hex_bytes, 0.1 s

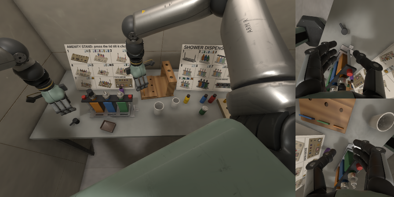R -52 499 450, 0 100 -1, 50 -1 -87, 45, tips 0 -32 145, 23 30 146, 0 30 146, -23 30 147. L -406 512 310, 4 100 -3, -45 4 89, 42, tips 0 31 145, 23 -29 147, 0 -29 147, -23 -29 147. Base. Head -26 55. Camera 667, 0 82 57, 100 0 0

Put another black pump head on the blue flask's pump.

800800800800800800A6B80080080080080080080080080080080080085380C8C6810801673A9D800800800800800800800800800800800800800800800800800
